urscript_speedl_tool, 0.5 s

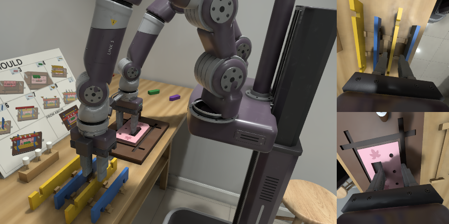R -111 459 802, -2 100 2, -95 -2 32, 46. L -146 420 497, -1 100 0, 95 1 -33, 32. Base. Camera 494, 4 43 90, 100 -9 0

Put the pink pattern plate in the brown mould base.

speedl(in_tool([-0.002, 0.002, 0.011, 0.03, 0.02, 0.00]), a=5) # right
rq_move(159) # right
speedl(in_tool([0.000, 0.000, 0.000, 0.00, 0.00, 0.00]), a=5) # left
rq_move(168) # left
set_base([0.000, 0.000, 0.000])
